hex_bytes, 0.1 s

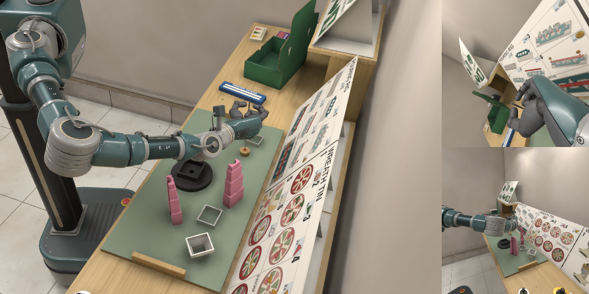R 103 689 916, 10 0 100, 99 14 -10, 7, tips 17 31 106, 18 62 107, 6 44 74, -10 40 66, -22 39 60. Base. Camera 891, 2 68 73, 100 -3 0

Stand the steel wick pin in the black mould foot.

80080080080F80D7FFFD88008008008017EF801800800800800800800800800800800800800
